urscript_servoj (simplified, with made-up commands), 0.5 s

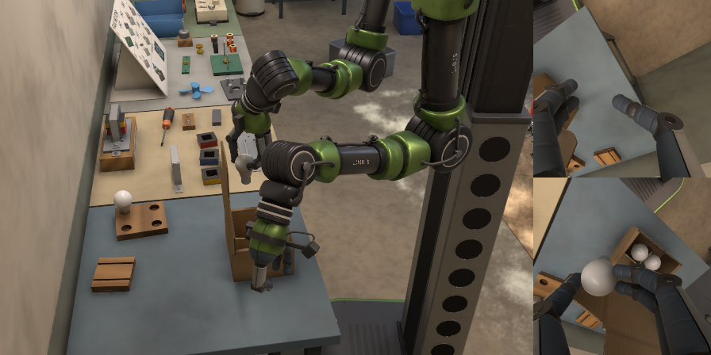R joints -54 10 103 -38 -108 -103, 384 101 1021, -4 6 -100, -80 59 7, 37, tips 0 -57 146, 12 -3 139, -12 -3 139. L joints 32 -17 123 -22 -71 -144, 340 430 978, 4 0 -100, 39 92 2, 42, tips 0 -3 138, 12 -62 147, -12 -62 147. Torso joints 768. Base. Camera 304 1170 1734, 4 -82 -57, -100 -5 -1
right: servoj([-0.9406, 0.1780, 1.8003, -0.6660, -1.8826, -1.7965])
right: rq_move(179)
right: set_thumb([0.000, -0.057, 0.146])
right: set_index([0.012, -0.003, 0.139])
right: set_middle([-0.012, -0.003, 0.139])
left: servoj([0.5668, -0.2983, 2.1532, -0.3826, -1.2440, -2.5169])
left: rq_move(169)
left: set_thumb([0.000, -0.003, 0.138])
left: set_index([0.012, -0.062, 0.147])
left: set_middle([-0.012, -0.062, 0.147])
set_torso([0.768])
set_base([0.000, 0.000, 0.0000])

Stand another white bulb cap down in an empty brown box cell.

right: servoj([-1.0300, 0.2860, 1.4780, -0.6485, -1.7272, -1.5938])
right: rq_move(209)
right: set_thumb([0.000, -0.048, 0.146])
right: set_index([0.012, -0.006, 0.136])
right: set_middle([-0.012, -0.006, 0.137])
left: servoj([0.5664, -0.2999, 2.1554, -0.3827, -1.2441, -2.5164])
left: rq_move(170)
left: set_index([0.012, -0.063, 0.147])
set_base([0.000, 0.000, 0.0001])
